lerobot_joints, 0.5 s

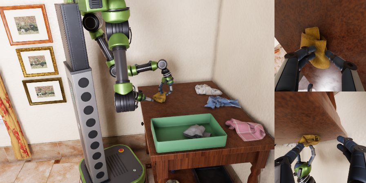R joints -69 -39 117 -67 -77 -16, 319 -64 824, 69 46 -56, -55 84 0, 89, tips 0 -54 145, 12 52 147, -12 53 146. L joints -32 15 87 12 -78 154, 493 -49 819, -13 20 -97, 51 -83 -23, 24, tips 0 21 145, 12 -20 147, -12 -20 147. Torso joints 629. Base. Camera -327 -1252 1542, 39 81 -43, 89 -46 -5
{"right_j1.pos": -69.4, "right_j2.pos": -38.6, "right_j3.pos": 116.9, "right_j4.pos": -66.5, "right_j5.pos": -77.4, "right_j6.pos": -16.3, "right_grip.pos": 71, "right_thumb_x.pos": 0.0, "right_thumb_y.pos": -53.8, "right_thumb_z.pos": 145.4, "right_index_x.pos": 11.5, "right_index_y.pos": 52.4, "right_index_z.pos": 146.9, "right_middle_x.pos": -11.5, "right_middle_y.pos": 52.8, "right_middle_z.pos": 146.4, "left_j1.pos": -32.2, "left_j2.pos": 15.2, "left_j3.pos": 86.9, "left_j4.pos": 11.9, "left_j5.pos": -78.1, "left_j6.pos": 153.8, "left_grip.pos": 19, "left_thumb_x.pos": 0.0, "left_thumb_y.pos": 21.3, "left_thumb_z.pos": 145.4, "left_index_x.pos": 11.5, "left_index_y.pos": -19.7, "left_index_z.pos": 146.6, "left_middle_x.pos": -11.5, "left_middle_y.pos": -19.7, "left_middle_z.pos": 146.7, "t1.pos": 628.9, "forward.pos": 0.0, "left.pos": 0.0, "turn_left.pos": 0.0}

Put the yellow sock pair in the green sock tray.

{"right_j1.pos": -69.3, "right_j2.pos": -38.6, "right_j3.pos": 116.9, "right_j4.pos": -66.5, "right_j5.pos": -77.4, "right_j6.pos": -16.3, "right_grip.pos": 71, "right_thumb_x.pos": 0.0, "right_thumb_y.pos": -54.0, "right_thumb_z.pos": 146.1, "right_index_x.pos": 11.5, "right_index_y.pos": 52.7, "right_index_z.pos": 146.9, "right_middle_x.pos": -11.5, "right_middle_y.pos": 52.6, "right_middle_z.pos": 147.1, "left_j1.pos": -30.9, "left_j2.pos": 12.4, "left_j3.pos": 90.4, "left_j4.pos": 15.2, "left_j5.pos": -74.2, "left_j6.pos": 152.1, "left_grip.pos": 22, "left_thumb_x.pos": 0.0, "left_thumb_y.pos": 22.8, "left_thumb_z.pos": 145.2, "left_index_x.pos": 11.5, "left_index_y.pos": -21.4, "left_index_z.pos": 146.6, "left_middle_x.pos": -11.5, "left_middle_y.pos": -21.3, "left_middle_z.pos": 146.6, "t1.pos": 628.8, "forward.pos": 0.0, "left.pos": 0.0, "turn_left.pos": 0.0}
